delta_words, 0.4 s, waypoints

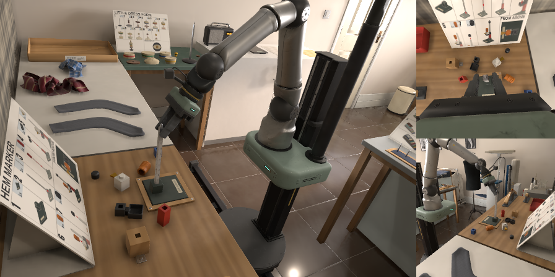R -65 430 728, -49 83 -25, -45 0 89, 29. Camera 1471, 8 51 85, 99 -16 0

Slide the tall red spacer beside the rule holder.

R right 25 up 27 away 7 cw 3 tipleft 1 open 25
